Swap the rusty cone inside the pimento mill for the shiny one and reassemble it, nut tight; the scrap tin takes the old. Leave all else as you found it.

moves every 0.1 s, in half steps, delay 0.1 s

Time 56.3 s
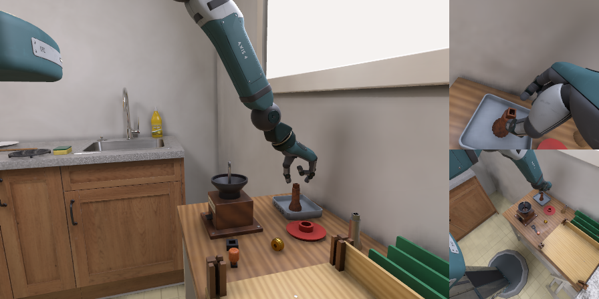C511 R554557435500595530600500502024t515519625i516574625m506543574e478436396

R541486407492506500500
R538492398490506500500
R537496396490506500500
R535496395490506500500
R530500392489506502500
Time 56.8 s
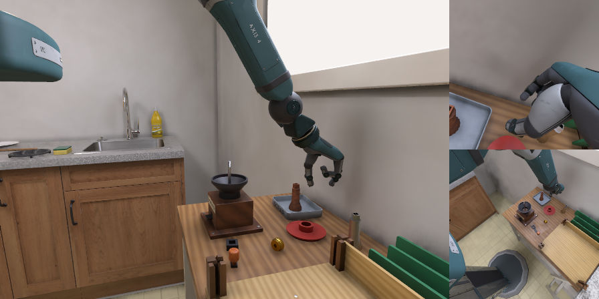C511 R563553415501597523600500497024t515519625i516574625m506543574e482433384

R525500395491506502500
R519500412494506501500
R513500435494504501500
R506502465
hold
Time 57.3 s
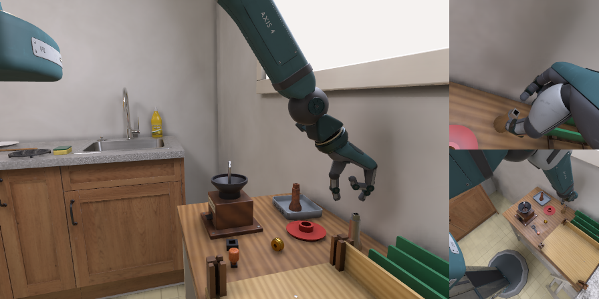C511 R570553388501599515600500491024t515519625i516574625m506543574e484434373

hold
hold
R500498498504506499500
R502498499509512496500
R502500499515518495500
